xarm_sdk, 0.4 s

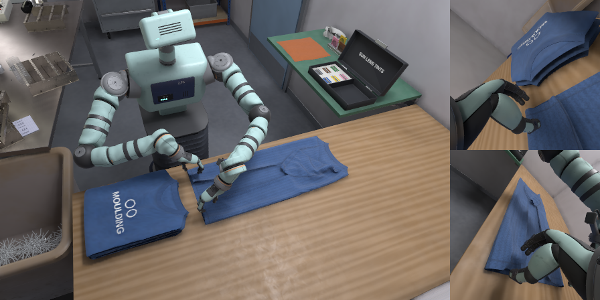R 436 -15 61, 0 0 -100, 40 91 0, 40, tips 13 13 104, 18 65 105, 3 66 105. L 615 -2 63, -1 0 -100, -28 96 0, 40, tips 13 -13 104, 18 -66 106, 4 -66 105. Base. Camera 1125 -154 985, -61 25 -75, 35 94 3
right.set_servo_cartesian([435.8, -14.5, 61.2, 179.7, 0.2, 156.2])
right.set_gripper_position(424)
right.move_thumb(13.1, 12.7, 104.3)
right.move_index(17.9, 65.3, 105.4)
right.move_middle(3.5, 65.6, 105.3)
left.set_servo_cartesian([615.1, -2.3, 62.9, 179.7, -0.6, -163.8])
left.set_gripper_position(421)
left.move_thumb(12.9, -13.1, 104.2)
left.move_index(17.9, -65.7, 105.6)
left.move_middle(3.6, -65.6, 105.1)
base.move(0.0, 0.0, 0.0)

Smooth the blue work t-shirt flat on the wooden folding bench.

right.set_servo_cartesian([432.6, -19.8, 38.0, 179.9, 0.1, 162.5])
right.set_gripper_position(427)
right.move_thumb(13.0, 12.4, 104.6)
right.move_index(17.3, 66.2, 104.9)
right.move_middle(3.3, 65.5, 104.8)
left.set_servo_cartesian([622.4, -18.9, 37.0, 180.0, 0.0, -167.1])
left.set_gripper_position(425)
left.move_thumb(13.0, -12.8, 104.2)
left.move_index(17.9, -65.6, 104.8)
left.move_middle(3.5, -65.8, 105.1)
base.move(0.0, -0.1, 0.0)
